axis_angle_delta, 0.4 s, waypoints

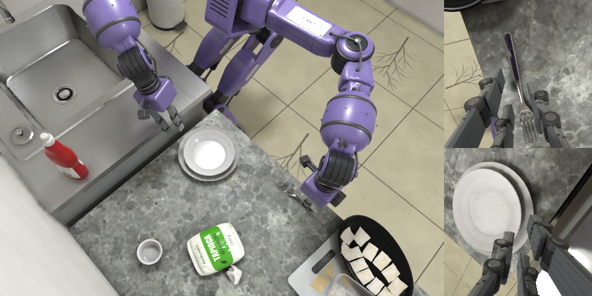R 439 350 117, -18 35 -92, 41 -82 -39, 13. L 240 766 57, 0 0 -100, 99 14 0, 26. Camera 660 854 1044, -28 -35 -90, -81 58 3

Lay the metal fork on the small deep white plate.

right position: 0.0 0.0 0.0
left position: 0.0 0.0 -3.7; rotation: 0.41 -0.91 0.02 0.1
